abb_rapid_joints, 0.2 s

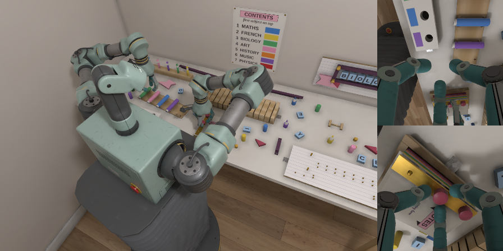R joints 101 4 -118 103 -104 72 -125, 418 33 72, 0 0 -100, 94 34 0, 29, tips 0 -22 147, 20 12 147, -19 11 147. L joints 84 64 -68 129 -129 132 48, 369 303 215, 0 -1 -100, 85 52 0, 29, tips 0 23 147, 19 -11 147, -20 -11 147. Torso joints 362. Base. Camera -193 -453 996, 46 44 -77, 59 -80 -10
T_ROB_R: MoveAbsJ [101.0,3.9,-118.3,102.6,-104.5,71.8,-124.9], vmax, fine, tool0;
T_ROB_R: g_MoveTo 28.9;
T_ROB_R: Set_thumb [0.0,-22.3,146.6];
T_ROB_R: Set_index [20.0,11.6,147.1];
T_ROB_R: Set_middle [-19.0,10.9,147.1];
T_ROB_L: MoveAbsJ [84.2,64.1,-67.8,128.7,-129.5,131.8,48.4], vmax, fine, tool0;
T_ROB_L: g_MoveTo 29.4;
T_ROB_L: Set_thumb [0.0,22.9,146.8];
T_ROB_L: Set_index [19.5,-11.1,146.8];
T_ROB_L: Set_middle [-19.7,-11.4,146.8];
Set_torso [361.6];
Set_base [0.0,0.0,0.0];

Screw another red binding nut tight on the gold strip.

T_ROB_R: MoveAbsJ [101.1,3.9,-118.3,102.6,-104.5,71.8,-124.9], vmax, fine, tool0;
T_ROB_R: g_MoveTo 18.3;
T_ROB_R: Set_thumb [0.0,-17.3,146.6];
T_ROB_R: Set_index [15.0,8.6,147.1];
T_ROB_R: Set_middle [-14.0,8.0,147.0];
T_ROB_L: MoveAbsJ [84.2,64.0,-67.8,128.7,-129.4,131.9,48.3], vmax, fine, tool0;
T_ROB_L: g_MoveTo 29.8;
T_ROB_L: Set_thumb [0.0,22.8,146.8];
T_ROB_L: Set_index [19.8,-11.2,146.9];
T_ROB_L: Set_middle [-20.0,-11.5,146.9];
